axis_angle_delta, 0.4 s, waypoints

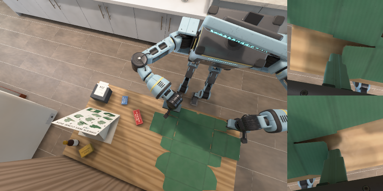R 482 -205 838, 0 -1 -100, 0 -100 1, 0. L 483 197 839, 0 0 -100, 0 -100 0, 0. Base. Camera 742 -244 1771, -31 -18 -94, -33 94 -7

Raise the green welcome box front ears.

right position: -0.1 4.3 2.6; rotation: 0.95 0.14 0.26 0.8; gripper: 0.0
left position: 0.0 -4.4 2.7; rotation: -0.95 0.05 -0.29 0.7
